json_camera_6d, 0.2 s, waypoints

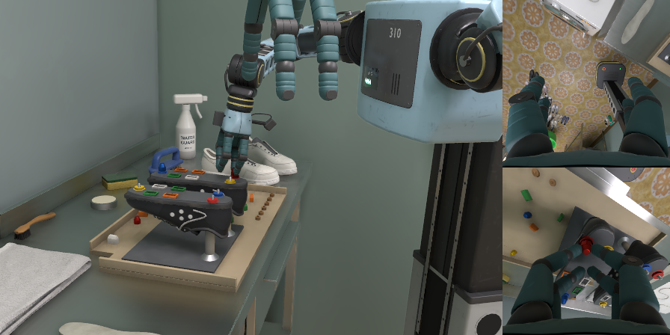R -54 -2 1175, -20 95 24, 24 28 -93, 11, tips 18 -13 131, 19 14 131, -19 9 129, -19 -9 129. L 31 -87 480, -3 96 28, -23 -28 93, 112, tips 19 66 131, 19 -66 131, -19 -66 131, -19 66 131. Base. Camera 1413, 3 -96 -28
{"right": {"position": [-0.054, -0.002, 1.175], "rotation": [0.951, 0.126, 0.284, 0.240, 0.282, -0.929], "gripper": 0.011, "thumb": [0.018, -0.013, 0.131], "index": [0.019, 0.014, 0.131], "middle": [-0.019, 0.009, 0.129], "ring": [-0.019, -0.009, 0.129]}, "left": {"position": [0.031, -0.087, 0.480], "rotation": [-0.972, 0.036, -0.231, -0.231, -0.284, 0.930], "gripper": 0.112, "thumb": [0.019, 0.066, 0.131], "index": [0.019, -0.066, 0.131], "middle": [-0.019, -0.066, 0.131], "ring": [-0.019, 0.066, 0.131]}, "base": [0.000, 0.000, 0.000]}

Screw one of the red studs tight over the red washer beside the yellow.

{"right": {"position": [-0.054, -0.003, 1.182], "rotation": [0.971, 0.230, -0.068, -0.132, 0.276, -0.952], "gripper": 0.000, "thumb": [0.018, -0.008, 0.129], "index": [0.019, 0.005, 0.127], "middle": [-0.019, 0.005, 0.128], "ring": [-0.019, -0.006, 0.128]}, "left": {"position": [0.032, -0.087, 0.480], "rotation": [-0.972, 0.035, -0.231, -0.231, -0.284, 0.931], "gripper": 0.112, "thumb": [0.019, 0.066, 0.131], "index": [0.019, -0.066, 0.131], "middle": [-0.019, -0.066, 0.131], "ring": [-0.019, 0.066, 0.131]}, "base": [0.000, 0.000, 0.000]}
